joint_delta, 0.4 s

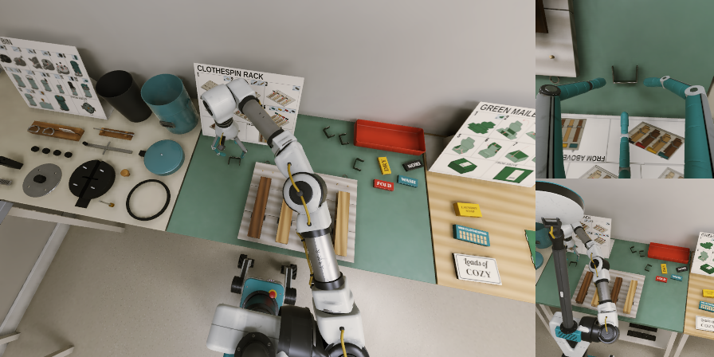R joints 125 -17 -110 32 -59 92 164, 665 229 878, 0 0 -100, 45 89 0, 74, tips 0 -44 199, 37 22 199, -38 21 199. Torso joints 151. Base. Camera 283 10 1633, 35 7 -93, 18 -98 0

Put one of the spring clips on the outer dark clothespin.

R466506490522485467495501t500500500i500500500m500500500 B500500500
